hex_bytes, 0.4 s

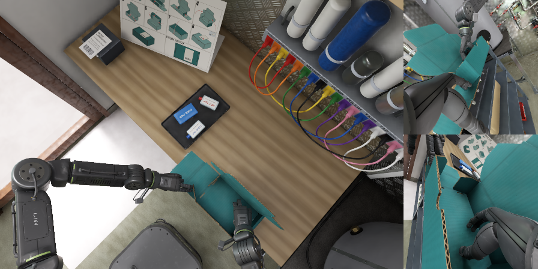R 133 1042 -68, 4 100 4, 1 -4 100, 38, tips 11 14 105, 20 64 105, 6 64 105, -8 34 55, -18 33 50. L -88 1049 25, 28 96 -4, -95 28 11, 81, tips 12 10 103, 20 -87 105, 6 -89 106, -8 -33 56, -18 -33 50. Base. Camera 1059, 0 98 22, 100 0 0

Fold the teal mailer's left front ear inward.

7FC80280380080080088580E8028008008008008008008008008008008008008008C66217D269F7735E70008008008008008008007FA7F4803800800800800800800800800800
